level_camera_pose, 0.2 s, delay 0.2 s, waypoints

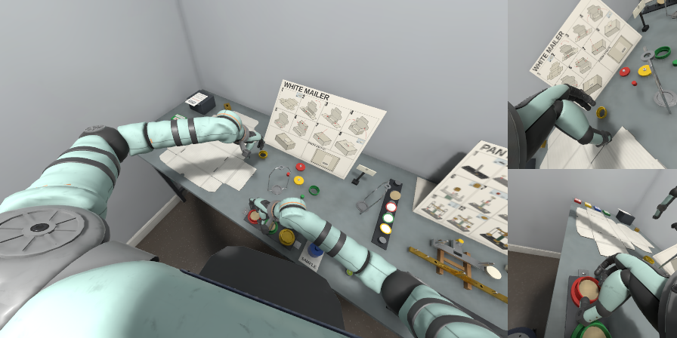R -9 629 231, -33 93 -16, -44 0 90, 30, tips 12 10 91, 13 68 92, 5 36 59. L -6 500 434, 0 100 0, -69 0 -72, 53, tips 13 -6 104, 17 -72 105, 3 -72 105. Base. Head 17 52. Camera 656, -1 82 58, 100 2 0
R498657308467593484456500590030t500500500i500500500m500500500 L499625358500600500431500428053t500500500i500500500m500500500 B500500500 E500500

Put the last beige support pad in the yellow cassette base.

Rt501500500m500500503 B500501500
